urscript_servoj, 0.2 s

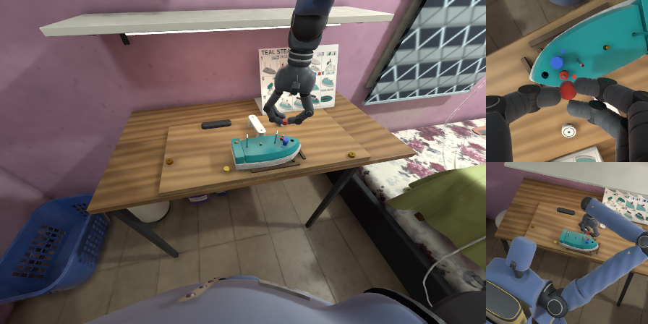R joints 135 33 -117 122 -69 33 100, 612 -122 157, -3 2 -100, 24 97 1, 10, tips 0 -18 158, 15 17 161, -15 11 158. Torso joints 465. Base. Head 3 48. Camera 133 -1 479, 67 3 -74, 5 -100 0
servoj([2.3619, 0.5719, -2.0392, 2.1227, -1.2049, 0.5750, 1.7396])
rq_move(239)
set_thumb([0.000, -0.018, 0.158])
set_index([0.015, 0.017, 0.161])
set_middle([-0.015, 0.011, 0.158])
set_torso([0.465])
set_base([0.000, 0.000, 0.0000])
set_head([0.0455, 0.8366])

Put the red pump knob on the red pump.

servoj([2.3635, 0.5718, -2.0432, 2.1255, -1.2093, 0.5727, 1.7460])
rq_move(255)
set_thumb([0.000, -0.015, 0.156])
set_index([0.015, 0.010, 0.158])
set_base([0.000, 0.000, 0.0001])
